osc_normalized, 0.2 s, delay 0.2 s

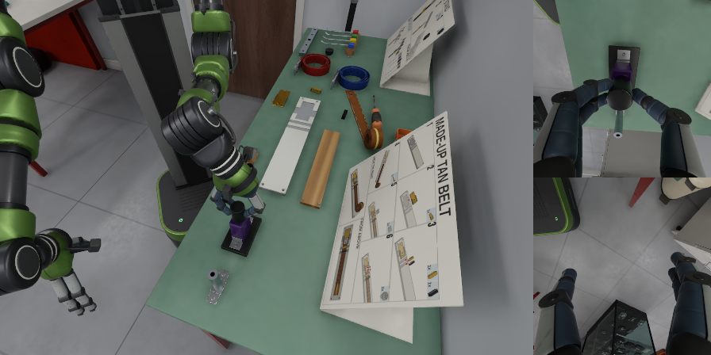R 635 -245 906, 0 0 -100, 100 0 0, 126, tips 0 -75 146, 12 74 147, -12 74 147. L 637 113 984, -2 -3 -100, 65 76 -4, 25, tips 0 20 144, 12 -21 146, -12 -22 146. Base. Camera 957 72 1507, -58 20 -79, 33 94 -1

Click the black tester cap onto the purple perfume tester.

[0.000, 0.000, 0.000, 0.000, 0.000, 0.000, -1.00, 0.000, 0.000, 0.000, 0.000, 0.000, 0.000, 0.000, 0.000, 0.000, -0.002, -0.002, 0.115, 0.000, 0.000, 0.000, 0.28, 0.000, 0.080, 0.001, 0.000, -0.074, 0.000, 0.000, -0.065, 0.000, 0.000, 0.000, 0.000]
